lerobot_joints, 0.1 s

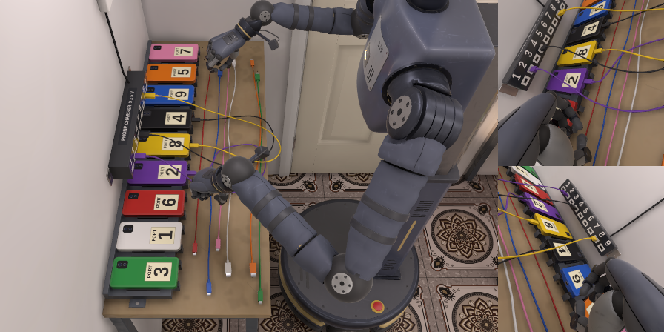R joints -7 32 4 110 56 -51 -39, 498 -291 93, 34 4 -94, 75 60 29, 1, tips 18 35 106, 18 59 108, 7 43 74, -10 40 66, -22 40 59. L joints 23 41 -42 113 39 -67 5, 476 161 84, 0 11 -99, -76 65 7, 0, tips 18 -36 107, 18 -58 108, 6 -43 74, -10 -40 66, -22 -39 59. Torso joints 820. Base. Camera 368 805 1144, 2 -58 -82, -100 -3 0
{"right_j1.pos": -6.8, "right_j2.pos": 32.2, "right_j3.pos": 3.8, "right_j4.pos": 109.6, "right_j5.pos": 55.7, "right_j6.pos": -51.0, "right_j7.pos": -39.4, "right_grip.pos": 1, "right_thumb_x.pos": 17.6, "right_thumb_y.pos": 35.1, "right_thumb_z.pos": 106.2, "right_index_x.pos": 18.4, "right_index_y.pos": 58.7, "right_index_z.pos": 107.7, "right_middle_x.pos": 6.6, "right_middle_y.pos": 43.2, "right_middle_z.pos": 73.7, "right_ring_x.pos": -9.6, "right_ring_y.pos": 39.9, "right_ring_z.pos": 65.7, "right_little_x.pos": -21.6, "right_little_y.pos": 39.6, "right_little_z.pos": 59.3, "left_j1.pos": 23.1, "left_j2.pos": 41.1, "left_j3.pos": -41.7, "left_j4.pos": 112.5, "left_j5.pos": 38.7, "left_j6.pos": -67.3, "left_j7.pos": 4.9, "left_grip.pos": 0, "left_thumb_x.pos": 17.7, "left_thumb_y.pos": -36.1, "left_thumb_z.pos": 106.6, "left_index_x.pos": 18.4, "left_index_y.pos": -58.3, "left_index_z.pos": 108.1, "left_middle_x.pos": 6.1, "left_middle_y.pos": -43.2, "left_middle_z.pos": 74.0, "left_ring_x.pos": -10.1, "left_ring_y.pos": -39.9, "left_ring_z.pos": 66.2, "left_little_x.pos": -21.5, "left_little_y.pos": -38.9, "left_little_z.pos": 59.4, "t1.pos": 819.9, "forward.pos": 0.0, "left.pos": 0.0, "turn_left.pos": 0.0}

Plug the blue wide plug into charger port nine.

{"right_j1.pos": -5.6, "right_j2.pos": 29.9, "right_j3.pos": 4.7, "right_j4.pos": 109.4, "right_j5.pos": 45.7, "right_j6.pos": -54.1, "right_j7.pos": -29.9, "right_grip.pos": 1, "right_thumb_x.pos": 17.1, "right_thumb_y.pos": 35.6, "right_thumb_z.pos": 106.6, "right_index_x.pos": 18.4, "right_index_y.pos": 58.5, "right_index_z.pos": 107.6, "right_middle_x.pos": 6.6, "right_middle_y.pos": 43.2, "right_middle_z.pos": 73.9, "right_ring_x.pos": -9.7, "right_ring_y.pos": 40.4, "right_ring_z.pos": 65.3, "right_little_x.pos": -21.4, "right_little_y.pos": 39.6, "right_little_z.pos": 58.8, "left_j1.pos": 18.1, "left_j2.pos": 45.8, "left_j3.pos": -36.7, "left_j4.pos": 113.1, "left_j5.pos": 37.2, "left_j6.pos": -64.2, "left_j7.pos": 11.0, "left_grip.pos": 0, "left_thumb_x.pos": 17.6, "left_thumb_y.pos": -36.1, "left_thumb_z.pos": 106.6, "left_index_x.pos": 18.4, "left_index_y.pos": -57.9, "left_index_z.pos": 108.0, "left_middle_x.pos": 5.8, "left_middle_y.pos": -43.4, "left_middle_z.pos": 73.4, "left_ring_x.pos": -10.1, "left_ring_y.pos": -39.8, "left_ring_z.pos": 66.2, "left_little_x.pos": -20.8, "left_little_y.pos": -39.1, "left_little_z.pos": 59.2, "t1.pos": 819.9, "forward.pos": 0.2, "left.pos": 0.0, "turn_left.pos": 0.0}
